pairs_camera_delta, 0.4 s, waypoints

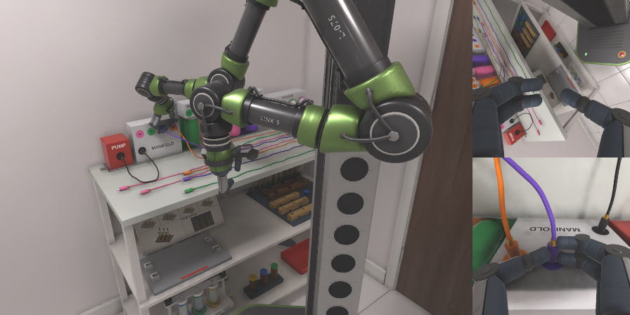R -309 -113 1438, -11 83 55, -75 29 -59, 5, tips 0 -9 126, 12 14 130, -12 13 131. L -9 47 847, 22 45 86, -16 89 -42, 21, tips 0 20 130, 12 -18 131, -12 -18 131. Base. Camera 591, -4 -92 -40

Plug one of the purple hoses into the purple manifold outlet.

R: position x=+1 y=+2 z=-4 rotation rx=+0.1 ry=+0.2 rz=+0.4 grip=-5 thumb thumb_x=+0 thumb_y=+12 thumb_z=-8 index index_x=+0 index_y=-12 index_z=-7 middle middle_x=+0 middle_y=-14 middle_z=-8 | L: position x=-3 y=-2 z=+4 rotation rx=-0.2 ry=+0.1 rz=-0.1 grip=-1 thumb thumb_x=+0 thumb_y=+0 thumb_z=+0 index index_x=+0 index_y=+0 index_z=+0 middle middle_x=+0 middle_y=+0 middle_z=+0 | base forward=+1 left=-1 turn_left=-0.1
